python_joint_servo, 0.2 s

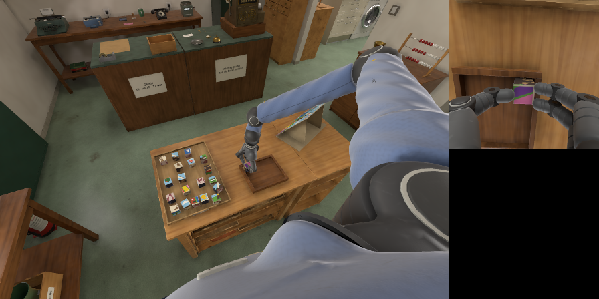R joints 82 58 -124 103 -50 -13 138, 614 -455 58, 1 0 -100, 99 -11 1, 32, tips 0 -28 159, 15 26 160, -15 26 160. Torso joints 908. Base. Head -28 50. Camera 125 -45 959, 56 -30 -77, -47 -88 0
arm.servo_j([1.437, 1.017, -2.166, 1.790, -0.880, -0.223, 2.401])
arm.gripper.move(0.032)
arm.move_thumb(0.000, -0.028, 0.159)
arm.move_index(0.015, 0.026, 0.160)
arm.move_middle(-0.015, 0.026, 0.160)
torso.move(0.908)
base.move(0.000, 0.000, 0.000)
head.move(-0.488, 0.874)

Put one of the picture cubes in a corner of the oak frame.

arm.servo_j([1.435, 1.011, -2.171, 1.784, -0.870, -0.224, 2.401])
arm.gripper.move(0.017)
arm.move_thumb(0.000, -0.023, 0.156)
arm.move_index(0.015, 0.021, 0.158)
arm.move_middle(-0.015, 0.022, 0.158)
head.move(-0.487, 0.874)
